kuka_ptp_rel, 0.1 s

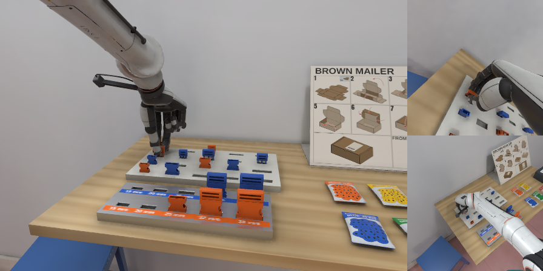R joints 14 26 90 3 29 -22, 764 -136 48, 3 -1 -100, 99 -13 4, 7, tips 22 52 176, 33 81 178, 9 80 178, -14 57 90, -30 56 81. Torso joints 345. Base. Camera 3 -318 318, 95 7 -30, 7 -100 -1

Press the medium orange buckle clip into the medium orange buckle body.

PTP_REL {A1 0.08, A2 -0.73, A3 0.02, A4 -0.36, A5 0.83, A6 -0.10}
GRIP(0.0)
SET_index({index_x 0.0, index_y -1.0, index_z -0.1})
SET_middle({middle_x -0.7, middle_y -1.2, middle_z -0.2})
SET_ring({ring_x 0.0, ring_y -0.1, ring_z -1.9})
